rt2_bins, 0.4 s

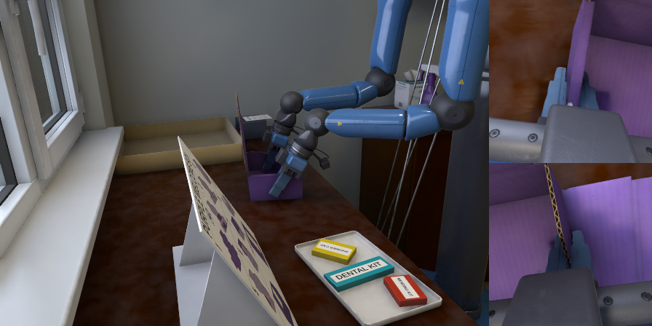R 507 -118 19, 38 0 -93, 0 -100 0, 7. L 503 103 29, 54 0 -84, -1 -100 0, 13. Base. Camera 596 1161 503, -1 -94 -34, -100 3 -5

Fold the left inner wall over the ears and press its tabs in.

0 128 128 128 128 128 128 235 128 128 121 128 127 128 193 128 128 128
